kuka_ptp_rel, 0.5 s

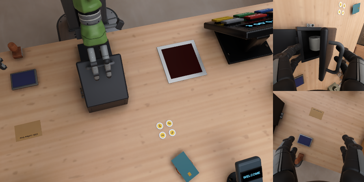R joints 23 32 30 71 121 162 161, 623 -368 174, 30 11 -95, 37 -93 1, 126, tips 18 -74 147, 18 74 147, -18 74 147, -18 -74 147. L joints -26 33 14 83 121 130 -27, 651 -20 141, 47 0 -88, 88 0 47, 95, tips 19 56 147, 18 -55 147, -18 -55 147, -18 55 147. Torso joints 771. Camera 986 -45 827, -30 16 -94, 26 96 8

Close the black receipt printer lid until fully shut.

R: PTP_REL {A1 0.00, A2 0.11, A3 -0.17, A4 0.00, A5 0.10, A6 -0.12, A7 0.10}
L: PTP_REL {A1 -2.19, A2 -9.34, A3 -0.95, A4 7.53, A5 1.56, A6 -3.80, A7 4.74}
L: GRIP(94.5)
L: SET_thumb({thumb_x 0.0, thumb_y 1.4, thumb_z -1.1})
